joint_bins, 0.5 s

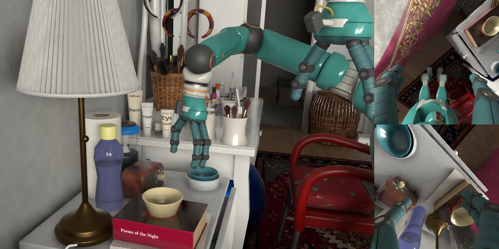R joints -34 125 64 99 -76 73 124, 523 -370 807, 13 -1 -99, 0 100 -1, 99, tips 0 -59 146, 12 57 147, -12 57 147. L joints 152 43 -81 83 -60 100 -14, 474 -13 1002, 0 0 -100, 0 -100 0, 126, tips 0 75 145, 12 -74 147, -12 -74 147. Torso joints 288. Camera 972 343 1094, -52 -82 -24, -85 53 3

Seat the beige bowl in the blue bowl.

121 184 127 84 134 102 139 201 128 128 128 128 128 128 128 128 128 128 128 128 128 128 128 128 255 128 128 128 128 128 128 128 128 128 128
